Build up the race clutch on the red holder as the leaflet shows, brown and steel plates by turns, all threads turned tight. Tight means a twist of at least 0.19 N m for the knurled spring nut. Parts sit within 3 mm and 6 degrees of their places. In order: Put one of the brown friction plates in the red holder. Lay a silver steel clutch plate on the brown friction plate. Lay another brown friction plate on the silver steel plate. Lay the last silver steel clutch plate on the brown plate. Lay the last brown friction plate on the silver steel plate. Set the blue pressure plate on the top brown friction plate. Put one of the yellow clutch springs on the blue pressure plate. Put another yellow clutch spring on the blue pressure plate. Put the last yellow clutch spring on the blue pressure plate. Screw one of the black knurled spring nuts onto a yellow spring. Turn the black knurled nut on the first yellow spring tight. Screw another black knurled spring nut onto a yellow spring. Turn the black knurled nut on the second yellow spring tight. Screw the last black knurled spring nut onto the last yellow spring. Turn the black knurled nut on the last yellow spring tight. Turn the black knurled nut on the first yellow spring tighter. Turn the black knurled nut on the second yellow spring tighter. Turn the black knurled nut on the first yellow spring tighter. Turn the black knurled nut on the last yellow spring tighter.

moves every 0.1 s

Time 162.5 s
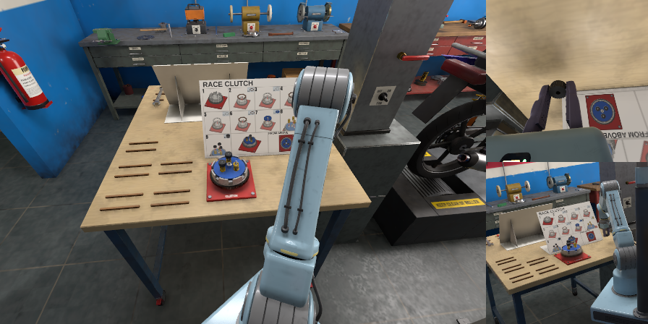C541 R552638420500600500405500470024e532546354 E460542

R461488485500450500500
R460487484500449500500
R459487484500449500500
R460488484500450500500
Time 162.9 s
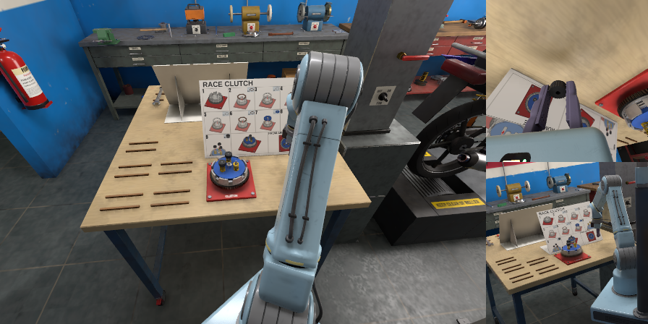C541 R535632412500600500453500412024e529538345 E460542

R461488485500450499500
R461488485500450499500
R460488485499450500500
R459487484499449500500
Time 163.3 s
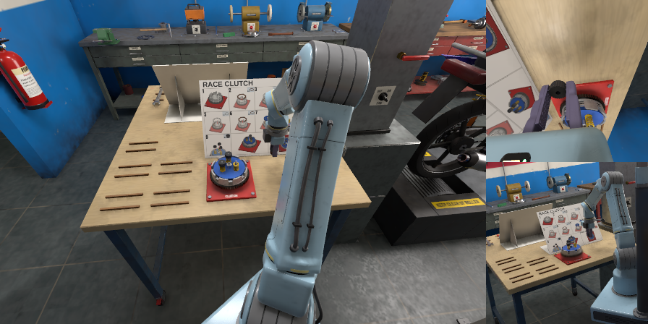C541 R518627405500600500527500404024e526532337 E460542

R459487484500448500500
R460488484500449500500
R461488485500451500500
R463489486499454500500
